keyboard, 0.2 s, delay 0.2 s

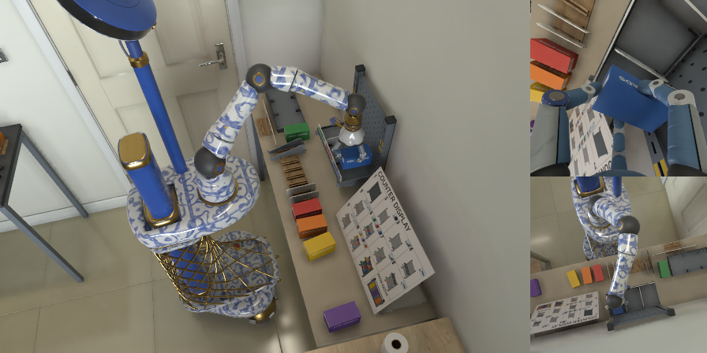R 229 1182 1009, 1 100 0, 98 -1 21, 58, tips 0 -35 146, 33 20 147, -32 19 146. Base. Camera 2217, -6 79 61, 100 8 0

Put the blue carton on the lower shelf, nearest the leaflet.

> f16 x15
